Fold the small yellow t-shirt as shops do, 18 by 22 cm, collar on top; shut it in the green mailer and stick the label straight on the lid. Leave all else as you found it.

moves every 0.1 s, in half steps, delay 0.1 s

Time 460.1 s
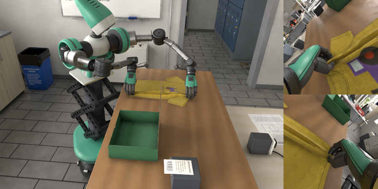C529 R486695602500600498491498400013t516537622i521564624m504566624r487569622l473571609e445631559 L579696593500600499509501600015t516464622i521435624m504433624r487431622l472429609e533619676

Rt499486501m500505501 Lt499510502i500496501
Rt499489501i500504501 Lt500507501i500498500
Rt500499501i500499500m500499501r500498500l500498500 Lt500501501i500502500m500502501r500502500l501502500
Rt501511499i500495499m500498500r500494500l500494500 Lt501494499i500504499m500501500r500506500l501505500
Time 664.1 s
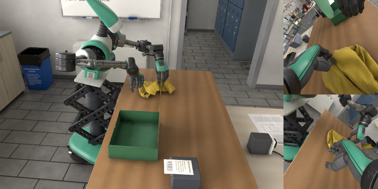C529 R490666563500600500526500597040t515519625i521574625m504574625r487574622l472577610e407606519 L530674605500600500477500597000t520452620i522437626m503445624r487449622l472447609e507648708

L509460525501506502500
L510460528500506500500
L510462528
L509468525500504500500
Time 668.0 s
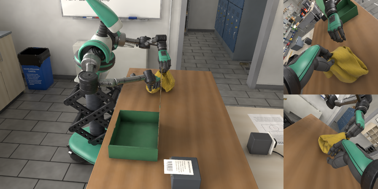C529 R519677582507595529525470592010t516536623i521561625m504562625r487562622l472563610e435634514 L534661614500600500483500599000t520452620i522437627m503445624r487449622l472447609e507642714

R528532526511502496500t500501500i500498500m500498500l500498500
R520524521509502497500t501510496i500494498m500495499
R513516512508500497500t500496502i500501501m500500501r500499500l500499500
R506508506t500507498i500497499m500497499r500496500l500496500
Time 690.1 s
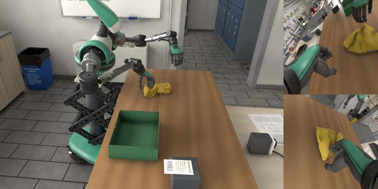C529 R507679593496600498574504567050t515514624i521579625m503580625r487580621l472581609e435635514 L560662653503600490475510596046t515484625i521423625m504423625r487422622l472421610e498644735

R512520517496514501500 L497486552493500498500
R508514512498510501500 L497488541493500498500
R507510508498508501500 L497492528
L499496515
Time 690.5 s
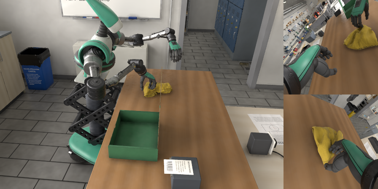C529 R510683597494600497581507558050t515514624i521579625m503580625r487580621l472581609e442643517 L560659663505599484475516595046t515484625i521423625m504423625r487422622l472421610e492645742

R501502502
hold
hold
hold
hold
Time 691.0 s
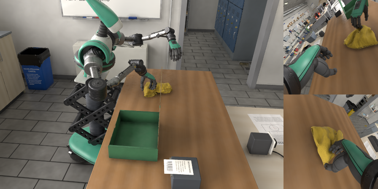C529 R510684598494600496582507557050t515514624i521579625m503580625r487580621l472581609e443645518 L560658665505599484475517595046t515484625i521423625m504423625r487422622l472421610e492645743

hold
L499500498
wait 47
R499502503
R498508505
R496514506502502499500
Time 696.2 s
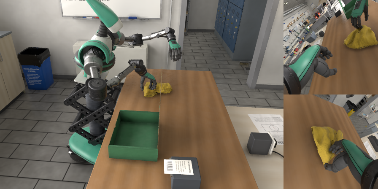C529 R510684598494600496582507557050t515514624i521579625m503580625r487580621l472581609e443645518 L560658665505599484475517595046t515484625i521423625m504423625r487422622l472421610e492645743

R494518508501504497500
R494522506501504497500
R496526506501504497500
R497526503
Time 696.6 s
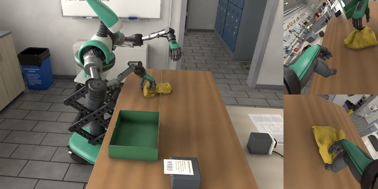C529 R510688600495600497583506555050t515514624i521579625m503580625r487580621l472581609e443646518 L560658665505599484475517595046t515484625i521423625m504423625r487422622l472421610e492645743

R497524503
R498520501
R500516500i500501501m501500500
R499514498
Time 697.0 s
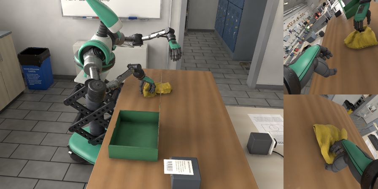C529 R509692600497600498584504554049t515514624i521578625m503579625r487580621l472581609e442647518 L560658665505599484475517595046t515484625i521423625m504423625r487422622l472421610e492645743

hold
hold
R497512499498500505500i500503501
hold
hold
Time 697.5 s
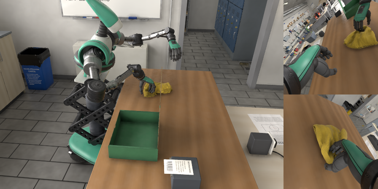C529 R509692600497600498584503554049t515514624i521578626m504578625r487580621l472581609e441647518 L559658665505599484475517595046t515484625i521423625m504423625r487422622l472421610e492645743

R499516496i500504500m500502501
hold
hold
R499516498
Ri501504501
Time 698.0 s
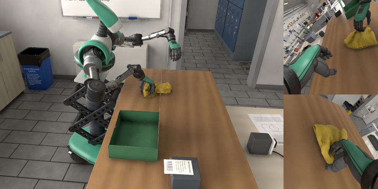C529 R509692600497600498584503554049t515514624i521578625m504579625r487580621l472581609e441647518 L559658665505599484475517595046t515484625i521423625m504423625r487422622l472421610e492645743

hold
Rt500503500i501500501m500499501r500497500l500498500
Rt500506500i500498500m500499500r500493500l500494500
Rt500502500i500499500m500498500r500498500l500498500
Rt500506500i500497500m500498500r500495500l500495500
Rt500502500r500499500l500499500
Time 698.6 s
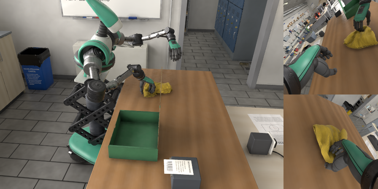C529 R510692601498600499584503554043t515518624i521576625m504577625r487575622l472577609e441647518 L560658665505599484475517595046t515484625i521423625m504423625r487422622l472421610e492645743

Rt500503500i500499501m500500501r500496500l500496500
Rt501511498i500494500m500497500r500497500l500497500
Rt500502500i500500501m500500501r500499500l500499500
Rt500509499i500496500m500497500r500498500l500498500
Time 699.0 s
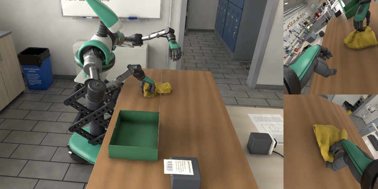C529 R510692601497600499584503554034t516525624i521574625m504574625r487572622l472574609e442647518 L560658665505599484475517595046t515484625i521423625m504423625r487422622l472421610e492645743

Rt499496501i500499500r501500500l501500500
Rt500502500i500498500m500499500r500497500l500497500
Rt501510497i500493499m500497499r500497500l500497500
Rt502521494i500488498m500494499
Rt503530488i500482496m501491498
Rt503528487i500481495m501490498r500498500l500498500
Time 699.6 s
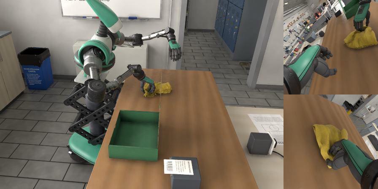C529 R510692601497600498584503554020t516535622i520569624m504571624r487569622l472571609e442648518 L560658665505599484475517595046t515484625i521423625m504423625r487422622l472421610e492645743

Rt503521489i500484495m500491498r500497500l500496500
Rt502517491i500484495m500493498r500496500l500496500
Rt502519490i499483495m500493498r500496500l500496500
Rt502520489i499482494m500492498r500496500l500496500
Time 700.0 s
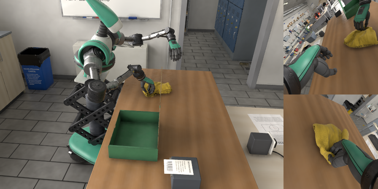C529 R510693600496600498584504554000t517548617i521563623m504564623r487566621l472567609e442648518 L560658665505599484475517595046t515484625i521423625m504423625r487422622l472421610e492645743

Rt503521488i499481493m500491498r500497500
Rt503522487i500480493m501490498r500497500l500497500
R497510497i500479493m501490497
Rt503523486r500498500l500498500
Rt503524486i499478492m500490496r500498500l500498500
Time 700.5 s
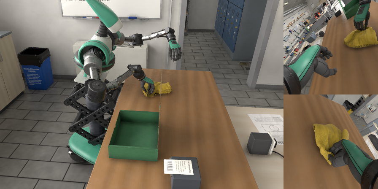C529 R510693600497600498584504554000t518548619i522562624m504562624r487560622l472562609e442648518 L560658665505599484475517595046t515484625i521423625m504423625r487422622l472421610e492645743

Rt503525485m500489496r500498500
Ri498478491r500498500l500498500
Rt502526484
Ri497477491m501489496r500499500
hold
Rr500499500
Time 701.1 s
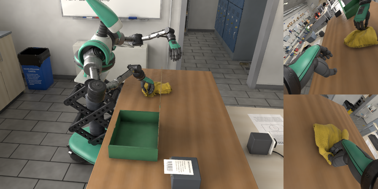C529 R509693601496600498584504554000t517548619i519562625m504561625r487558622l472559609e442648518 L560658665505599484475517595046t515484625i521423625m504423625r487422622l472421610e492645743

Rm501489495l500499500
Rt505527483i503476490r500499500
hold
hold
Rm500489495
